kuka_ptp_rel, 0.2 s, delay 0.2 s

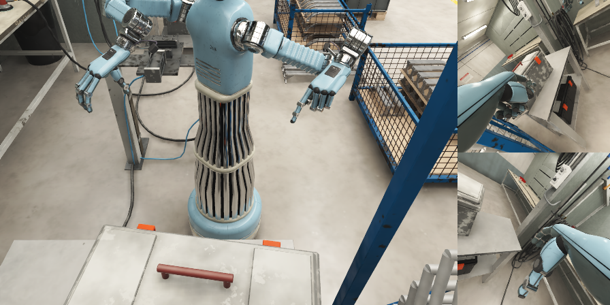R joints 104 31 -71 86 -121 85 -102, 592 87 411, 0 0 -100, 100 0 0, 108, tips 16 23 126, 25 155 127, 7 155 127, -11 156 122, -28 156 103. L joints -44 49 92 112 102 -94 -23, 144 549 370, 0 0 -100, -100 -1 0, 0, tips 35 -121 86, 32 -169 126, 6 -62 70, -9 -58 67, -21 -58 58. Torso joints 549. Camera 967 988 1012, -52 -52 -68, -70 71 0

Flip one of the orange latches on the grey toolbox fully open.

R: PTP_REL {A1 0.01, A2 0.11, A3 0.02, A4 0.19, A5 0.01, A6 0.07, A7 0.09}
L: PTP_REL {A1 2.74, A2 2.21, A3 -5.50, A4 -0.09, A5 -6.34, A6 5.94, A7 4.45}
